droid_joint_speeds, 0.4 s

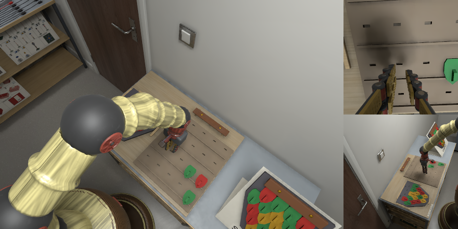R joints 4 19 35 93 0 39 -4, 538 -32 86, -12 0 -99, 0 -100 0, 20. Torso joints 254. Base. Camera 284 -223 1042, 36 29 -89, 65 -76 2

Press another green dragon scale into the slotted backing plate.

[0.43, -0.01, 0.02, 0.01, -0.08, -0.03, -0.36, 0.85, 0.000, 0.000, 0.000, 0.000]
